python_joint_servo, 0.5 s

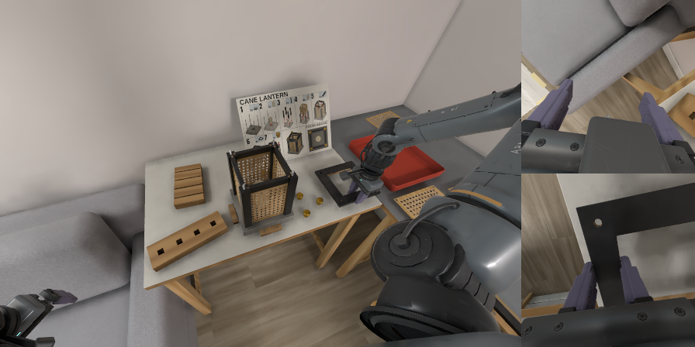R joints 39 131 -90 118 -40 10 -145, 84 -627 53, 0 0 -100, 73 -68 0, 34. L joints 39 -11 -6 83 -12 -108 23, 638 95 127, 25 -7 -96, 0 -100 7, 94. Torso joints 410. Base. Head -63 48. Camera 196 -70 681, 30 -59 -75, -89 -46 0
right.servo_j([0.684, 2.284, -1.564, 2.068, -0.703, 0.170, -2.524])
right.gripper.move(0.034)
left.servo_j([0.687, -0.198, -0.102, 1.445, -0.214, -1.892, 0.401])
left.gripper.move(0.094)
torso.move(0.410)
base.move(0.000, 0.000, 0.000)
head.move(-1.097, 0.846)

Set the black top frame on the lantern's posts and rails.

right.servo_j([0.657, 2.431, -1.137, 2.264, -0.956, 0.332, -2.296])
right.gripper.move(0.000)
